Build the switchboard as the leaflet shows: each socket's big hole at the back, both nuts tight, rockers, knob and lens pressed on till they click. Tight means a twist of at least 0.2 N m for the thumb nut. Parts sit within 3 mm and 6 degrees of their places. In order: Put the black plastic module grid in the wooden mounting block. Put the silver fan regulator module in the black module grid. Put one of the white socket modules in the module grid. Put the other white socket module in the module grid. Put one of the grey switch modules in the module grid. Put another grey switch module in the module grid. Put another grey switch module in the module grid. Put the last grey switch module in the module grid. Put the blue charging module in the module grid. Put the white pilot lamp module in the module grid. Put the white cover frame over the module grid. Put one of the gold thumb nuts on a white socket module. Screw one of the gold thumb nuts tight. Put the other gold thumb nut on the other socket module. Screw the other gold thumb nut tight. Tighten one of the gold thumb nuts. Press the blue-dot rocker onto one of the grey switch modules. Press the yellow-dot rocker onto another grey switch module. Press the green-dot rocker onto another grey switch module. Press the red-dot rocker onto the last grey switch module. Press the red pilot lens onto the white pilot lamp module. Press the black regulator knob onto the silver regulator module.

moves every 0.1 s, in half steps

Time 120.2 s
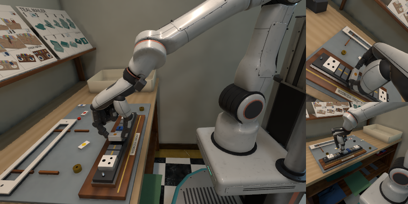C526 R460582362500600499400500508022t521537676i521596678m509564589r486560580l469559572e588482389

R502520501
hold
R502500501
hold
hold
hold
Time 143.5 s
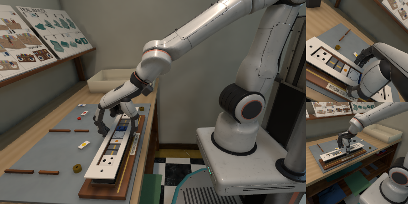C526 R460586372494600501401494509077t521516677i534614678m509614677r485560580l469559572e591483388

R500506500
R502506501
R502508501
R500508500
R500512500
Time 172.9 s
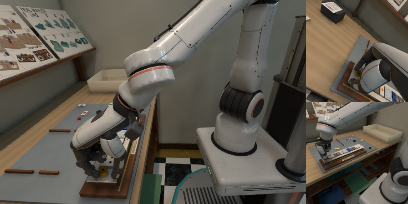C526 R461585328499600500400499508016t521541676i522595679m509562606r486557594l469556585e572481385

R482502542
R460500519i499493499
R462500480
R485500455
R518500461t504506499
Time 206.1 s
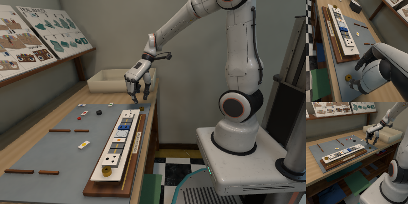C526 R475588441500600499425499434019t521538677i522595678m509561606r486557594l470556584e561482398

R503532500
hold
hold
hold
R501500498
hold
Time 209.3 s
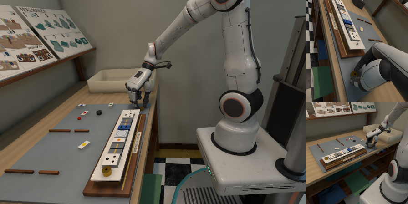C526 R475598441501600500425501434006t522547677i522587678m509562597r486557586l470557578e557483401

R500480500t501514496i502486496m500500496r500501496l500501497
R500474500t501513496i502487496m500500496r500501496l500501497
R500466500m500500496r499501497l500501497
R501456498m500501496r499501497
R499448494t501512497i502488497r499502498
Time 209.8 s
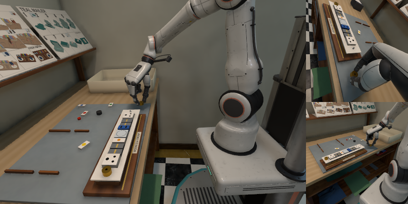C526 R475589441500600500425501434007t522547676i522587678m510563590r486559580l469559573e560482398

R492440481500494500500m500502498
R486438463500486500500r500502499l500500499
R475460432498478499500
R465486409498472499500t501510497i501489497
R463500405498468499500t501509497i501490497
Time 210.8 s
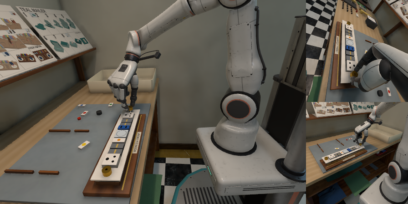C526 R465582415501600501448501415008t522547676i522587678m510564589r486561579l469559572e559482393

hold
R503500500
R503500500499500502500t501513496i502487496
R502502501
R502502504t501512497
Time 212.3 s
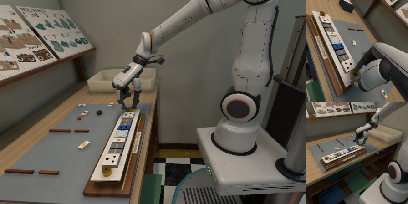C526 R465585415500600499413500451007t521547677i523587678m510564589r486561579l469559572e570481386

R503506500502536501500i501490497
R503502500503536500500t502510497
R501502498502538501500t502511497i501488497
R503502500502538501500t502512497
R503502500502536501500t503513496i502487496
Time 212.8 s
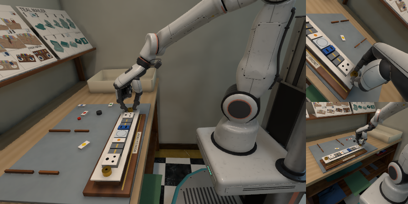C526 R465585415500600500401500483007t522548676i522588678m510564589r486561579l469559572e580481380

R501502498503536500500t502512496
R501502498501536498500t502511497i502487497
R503502500500536500500t502512496i502486496
R503502500502536501500t502515495i502484495
R501502498503534500500t502514496i502485496
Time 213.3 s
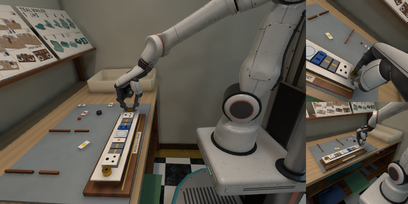C526 R465585415500600500402500518007t522548676i522588678m510564589r486561579l469559572e587482378

R501502498501534498500
R503502500501534498500t502515496i503484495
R502502497501534498500
R502502497501534498500t502513496i502485495
R501502498503524500500
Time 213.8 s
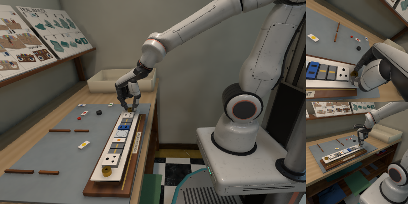C526 R465585415500600500412500547007t521548676i522588678m510564589r486561579l469559572e590483380

R500502500503512500500
hold
Rt503516495i503483495
hold
R503502500t501508498i501492498
Rt500499500i499500500
Ri500501500
Rt500498500i500501500
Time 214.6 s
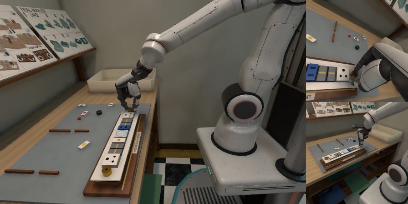C526 R465585415500600501413499550009t522547676i522589678m510564589r486561579l469559572e590483380

Rt500498500i500501499
Rt500497500i500502499
hold
hold
R500498500500490500500
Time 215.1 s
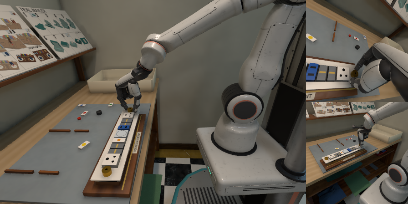C526 R466586415500600501413500550013t521544676i522592678m510564589r486561579l469559572e590482380

R500498500498478499500i499499500
R502500501498470499500t500499500m500499503r500499502l500499502
R499500502499466502500t500498500r500498503
R500500503499468502500r500499502l500499502
R500498503499468502500m500500503r500499503l501500502
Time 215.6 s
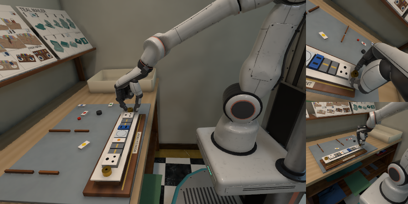C526 R466586415500600501404500528014t521542676i521592678m510563591r486559582l468558574e589482379

R499500517499470502500m500497505r500500505l501500504
R497502536498474499500m500498505l501500502
R495500532498484499500i500500501m499498505r500500504l500499502
Rm499500503l500500502
Rm500500503r500500503l500500502
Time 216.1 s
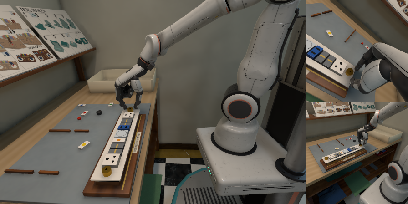C526 R465586420501600500400501506014t521542676i521593679m509560598r486559588l469557578e582481379

R503500500i500499499m500500503r500500503l501500502
Rt500499500m500500503r500500503l501500502
R500500497m500500503r500500503l500500502
R491500475m500501503r500499502l500500502
R481500450
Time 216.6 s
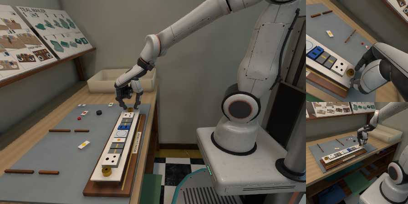C526 R464586418501600500400501506014t521541676i522593678m509560602r486558593l469557582e583481380

R502498456m499501502r500499501l501499502
R532498479t502503500m499501502
R538498517
R520500546499500502500l500499501
R488502544i500494499
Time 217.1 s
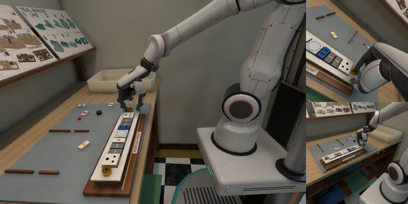C526 R468585415500600501400500506018t522541676i521599679m509561605r486557594l470556584e587482377

R461502520i500492499
R458500485i500497500
R478500457i500499500
R515498458t502502500i500501500
R541498476t506507499
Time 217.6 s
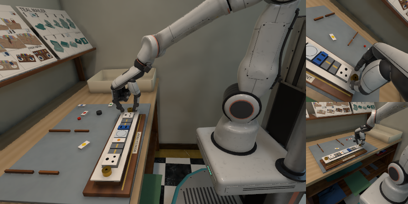C526 R463586413501600500400501506018t519537677i522592678m509561605r486557594l469555584e584482380

R542498515t503505499i499500500
R523500546t500501500
R489502543
R460502519i500492498
R457500484i500497499
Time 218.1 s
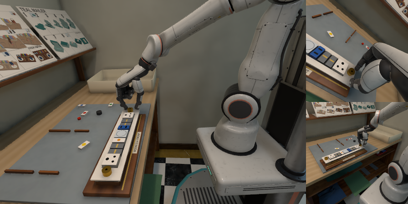C526 R466586419500600500400500506015t521541677i521593678m509561605r486557594l469555584e582481379

R481500457i500499500
R515498458
R542498479t506507499
R540498516t504505499
R521500544t501501500
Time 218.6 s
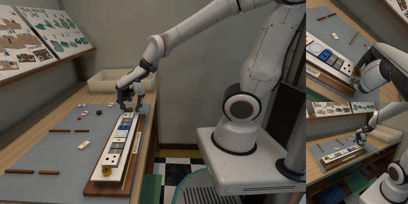C526 R468585414499600501400499506017t522541676i521597679m509561605r486557594l469555584e588482377

R489502543t499499500
R460502519i500492498
R458500485i500497499
R481500457i500499500
R515498458i500501500
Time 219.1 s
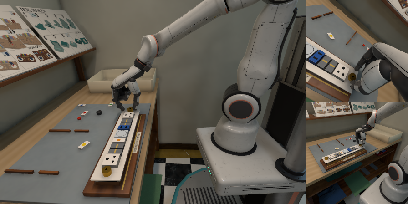C526 R462586415501600500400501506020t516535677i522591678m509561605r486557594l469555584e582481380

R542498479t506507499
R540498516
R521500544t501501500
R488502541i500494499
R460502519i500492499
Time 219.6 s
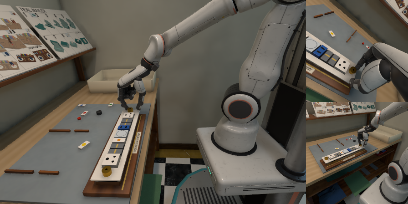C526 R467586419499600500400499506016t522541676i522594678m509561605r486557594l469555584e585482378

R460500484i499497500
R481500457i499500500
R515498458
R543498478t505507499
R540498516
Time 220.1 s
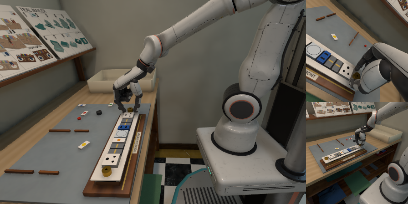C526 R466586412500600501400500506015t521540676i521592678m509561605r486557594l469555584e587482378

R520500546t500501500
R489502543i501494499
R459502516i501492499
R457500484i500497499
R479500458i499500500
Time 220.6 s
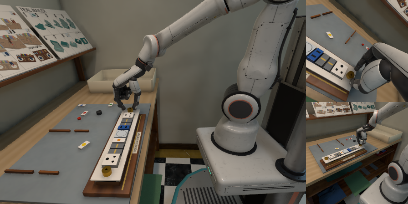C526 R462586418501600500400501506016t519539677i522591678m509561605r486557594l469555584e581481380

R515498458
R541498476t507507499
R542498515t504505499
R523500546t500501500
R498502544i500494499
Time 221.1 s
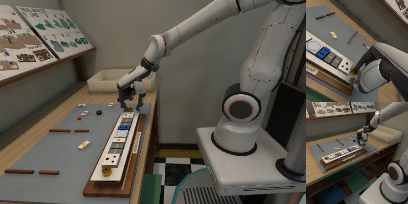C526 R468586417499600501400499506017t522542676i521598679m509562605r486557594l469555584e587482377

R479502527t499499500i501492498
R479500511i500497499
hold
Ri500501500
hold
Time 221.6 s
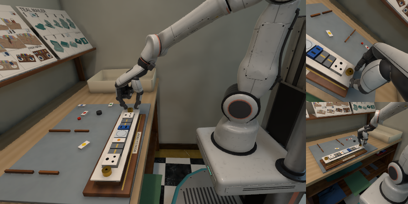C526 R465586420500600500400500506014t522541676i522591678m509561605r486557594l469555584e582481379

hold
hold
R499498502
hold
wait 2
R488500470
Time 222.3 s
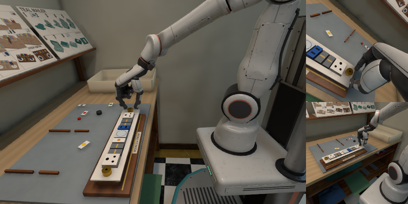C526 R465586420500600500400500506015t521541676i522592678m509561605r486557594l469555584e582481379

R483500444
R509498456
R538498487
R538498522t501502500
R514500547
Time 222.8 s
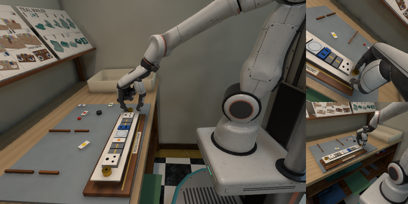C526 R468585416499600501400499506019t521541676i522600679m509561605r486557594l469555584e589482377

R479502540i500492499
R453502514i500491499
R459500478i499497500
R485498455i499500500
R524498460
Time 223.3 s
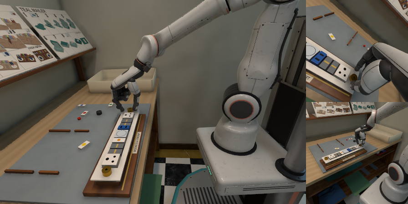C526 R462586414501600500400501506020t518535677i521592678m509561605r486557594l469555584e582481380

R546498483t507508499
R541498522
R516500548t500501500
R481502541t499499500i501492498
R453502514i501492498
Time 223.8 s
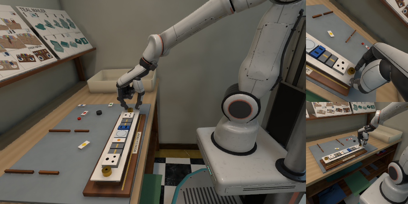C526 R465586419500600500400500506014t522541676i522592678m509561605r486557594l469555584e584482378

R459500478i500498500
R487498455
R522496459
R545498485t506508499
R541500522t502504500
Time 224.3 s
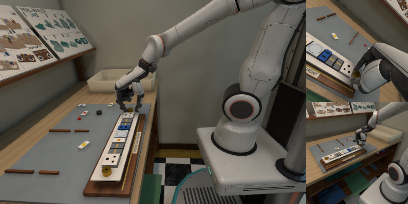C526 R467585413499600501400499506016t522541676i521596679m509561605r486557594l469555584e588482378

R517500546t500501500
R482502539
R453502514i500492498
R459500478t500499500i500498499
R486498456
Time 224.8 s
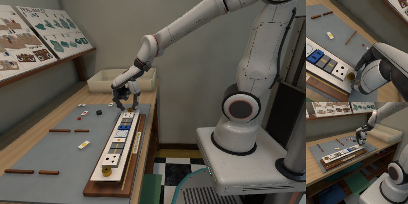C526 R462586416501600500400501506020t516535677i522591677m509561605r486557594l469556584e581481381

R524496460t503504500
R546498483t506508499i499501500
R540500521i499501501
R516500548t500501500
R481502541t499499500i500493499
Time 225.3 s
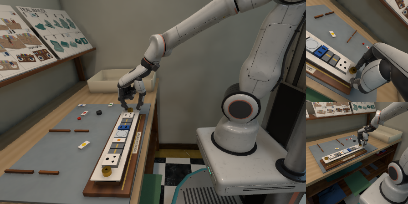C526 R468585418499600500400499506015t522542676i521595679m509561605r486557594l469555584e587482377

R455502513i500492498
R459500478i500497499
R485498455i500499500
R522498459i500501500
R548498484t507508499
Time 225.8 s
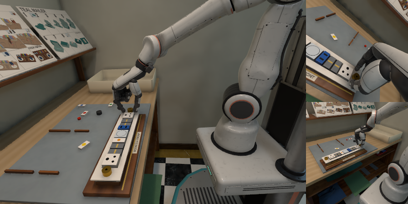C526 R464586413501600500400501506018t519538677i522592678m509561605r486557594l469556584e585482379

R541498522t503504500
R517498546t501501500
R480502538t499499500i500492499
R453502514i500491499
R458500479i500497500
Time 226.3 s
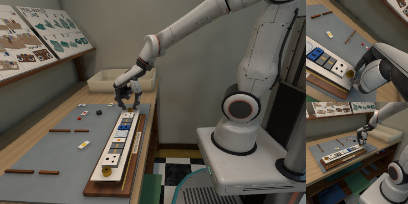C526 R462586418500600500400500506016t521540677i522591678m509561605r486557594l469556584e582481380

R485498455
R524498460t503504500i499501500
R546498483t506508500
R541498522
R519500548t501500500i500499500
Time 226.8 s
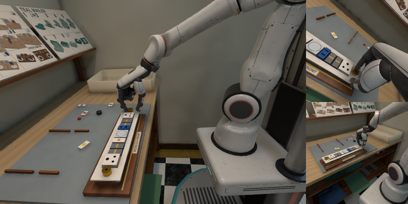C526 R468585416499600501400499506017t522542677i521599679m509562605r486557594l469555584e588482377

R494502543t500499500i501492499
R477500523i501492499
R480500510i500498499
hold
R500498500
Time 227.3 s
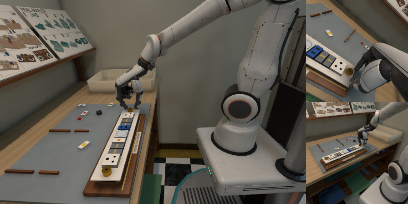C526 R465586420500600500400500506014t522541677i522591678m509561605r486557594l469556584e582481379

hold
R497500495
R486500469
R481498447
R511498457
